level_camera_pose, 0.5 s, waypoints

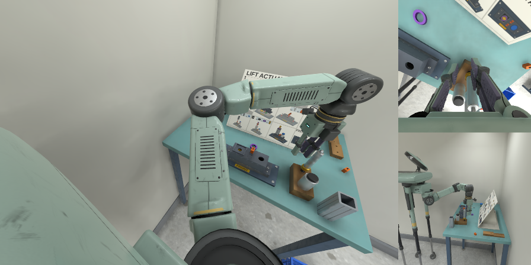R 378 384 315, 0 100 -1, 100 0 2, 27. Base. Camera 485, 0 68 73, 100 0 0
R595596329500600499600500502027 B500500500

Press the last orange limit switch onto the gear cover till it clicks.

R624603325500600500577500436027
